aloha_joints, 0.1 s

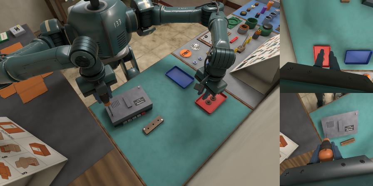R joints 114 30 -88 98 -67 101 -117, 419 -100 212, 0 0 -100, -12 99 0, 32. L joints 105 49 -98 86 -80 94 -48, 511 285 111, 0 0 -100, -100 -9 0, 18. Torso joints 264. Base. Camera 756 -77 676, -53 18 -83, 39 92 -5
[1.833, 0.852, -1.707, 1.505, -1.402, 1.646, -0.833, 0.16, 1.990, 0.529, -1.529, 1.704, -1.167, 1.770, -2.043, 0.29, 0.264, 0.000, 0.000, 0.000]

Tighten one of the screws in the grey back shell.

[1.833, 0.850, -1.707, 1.502, -1.401, 1.648, -0.834, 0.16, 2.031, 0.533, -1.601, 1.708, -1.136, 1.723, -1.668, 0.00, 0.264, 0.000, 0.000, 0.000]
